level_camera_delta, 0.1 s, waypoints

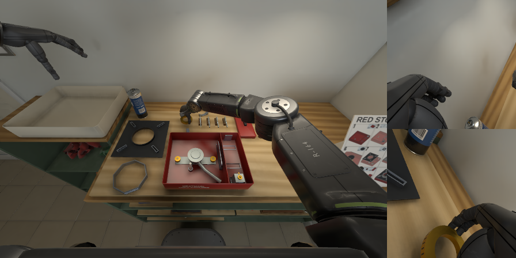R -40 500 526, 0 100 0, -51 0 86, 59, tips 12 5 104, 20 78 105, 5 76 105, -8 34 48, -18 34 44. L -360 155 389, 16 95 26, -50 31 -81, 81, tips 13 10 103, 18 -89 104, 3 -90 105, -11 -90 102, -24 -88 86. Base. Head 0 48. Camera 561, 0 74 67, 100 0 0

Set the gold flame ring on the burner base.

R512444445500485500485t501517499i499491501m500491499r500500499l500499500 L501500500500500500500 B500500500 E496500
